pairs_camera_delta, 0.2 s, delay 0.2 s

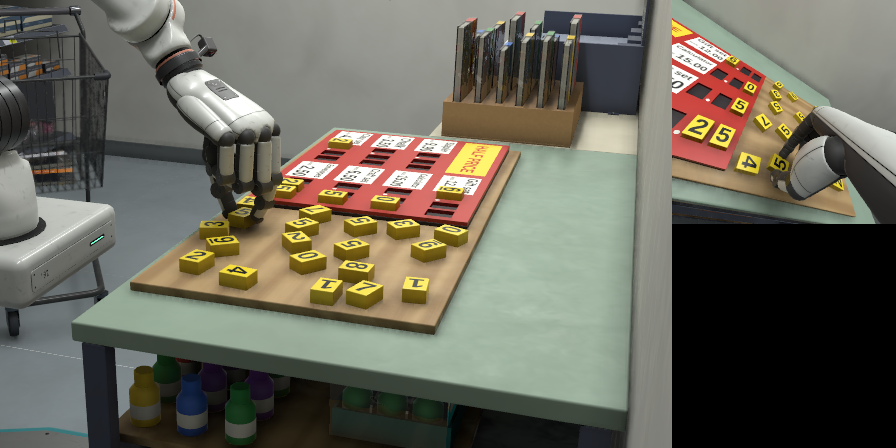R -128 -24 1349, 1 95 31, 86 14 -48, 11, tips 21 44 176, 22 89 178, 9 62 101, -14 57 90, -30 56 81. Base. Camera 1319, 2 -95 -33

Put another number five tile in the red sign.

position x=+3 y=-30 z=-3 rotation rx=+0.0 ry=+0.5 rz=+0.1 grip=-11 thumb thumb_x=+0 thumb_y=+6 thumb_z=-1 index index_x=+1 index_y=-6 index_z=-2 middle middle_x=+0 middle_y=+0 middle_z=-7 ring ring_x=+0 ring_y=+1 ring_z=-6 little little_x=+0 little_y=+2 little_z=-5 | base forward=+0 left=+0 turn_left=+0.0
